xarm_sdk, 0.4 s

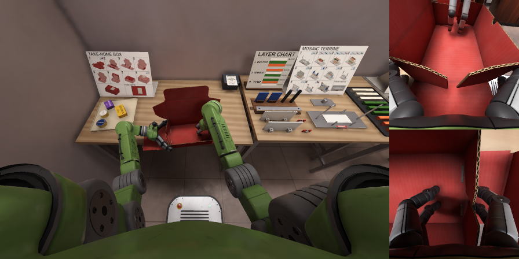R 531 -69 22, 16 3 -99, 15 -99 0, 54, tips 18 -34 146, 18 35 147, -18 37 147, -18 -36 147. L 501 140 31, 13 -88 -46, -99 -15 0, 126, tips 19 101 127, 18 -101 129, -18 -98 132, -18 97 132. Base. Head 0 57. Camera 102 2 717, 54 0 -84, 0 -100 0
right.set_servo_cartesian([531.3, -68.8, 22.1, -179.9, -9.6, 8.4])
right.set_gripper_position(363)
right.move_thumb(18.0, -34.4, 146.5)
right.move_index(18.4, 35.5, 146.8)
right.move_middle(-18.4, 37.2, 146.8)
right.move_ring(-18.4, -36.2, 147.0)
left.set_servo_cartesian([500.8, 140.1, 30.8, 179.7, -62.3, -81.2])
left.set_gripper_position(850)
left.move_thumb(18.8, 101.2, 126.9)
left.move_index(18.4, -101.0, 129.4)
left.move_middle(-18.4, -97.7, 131.5)
left.move_ring(-18.4, 96.6, 132.2)
base.move(0.0, 0.0, 0.0)
head.move(0.1, 57.4)

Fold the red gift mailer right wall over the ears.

right.set_servo_cartesian([533.8, -83.6, 37.2, -179.9, -10.1, 8.4])
right.set_gripper_position(271)
right.move_thumb(18.0, -26.9, 146.5)
right.move_index(18.4, 27.9, 146.8)
right.move_middle(-18.4, 28.9, 146.6)
right.move_ring(-18.4, -28.0, 146.7)
left.set_servo_cartesian([502.1, 139.3, 26.8, 180.0, -62.1, -81.9])
left.move_thumb(18.8, 96.2, 130.9)
left.move_index(18.4, -93.8, 134.6)
left.move_middle(-18.4, -93.5, 135.3)
left.move_ring(-18.4, 92.0, 136.0)
base.move(0.0, -0.3, 0.0)
